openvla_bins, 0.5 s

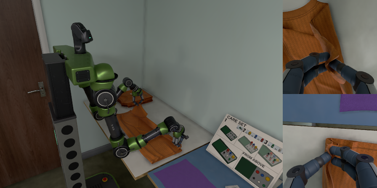R 265 353 1287, 12 86 49, -77 39 -50, 0, tips 0 -5 144, 12 8 144, -12 9 144. L -26 87 1619, 8 87 48, 98 -15 11, 0, tips 0 6 143, 12 -8 144, -12 -8 144. Base. Camera 919, 3 -91 -42

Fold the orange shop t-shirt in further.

147 128 140 119 122 140 0 128 128 128 128 128 128 128 128 128 173 124 155 123 123 138 0 128 128 128 128 128 128 128 128 128 128 128 128
